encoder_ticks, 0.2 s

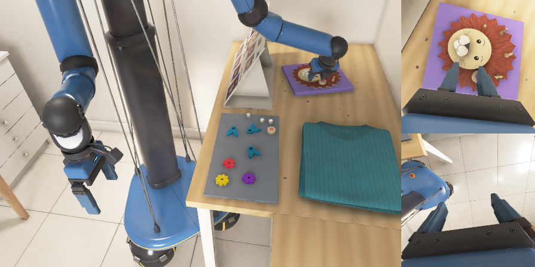R joints 16 -1 110 4 -104 115, 429 -302 202, 9 4 -99, 76 -64 5, 94. L joints 57 17 53 -34 -76 -74, 207 629 54, -48 25 -84, 45 89 1, 39. Torso joints 816. Base. Camera 977 -296 794, -67 33 -67, 50 86 -8
2229,2035,3300,2089,860,3357,94,2695,2242,2652,1667,1182,1210,39,816,0,0,2048

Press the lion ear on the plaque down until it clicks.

2236,2036,3299,2092,860,3351,94,2642,2218,2740,1629,1072,1186,46,816,0,1,2048
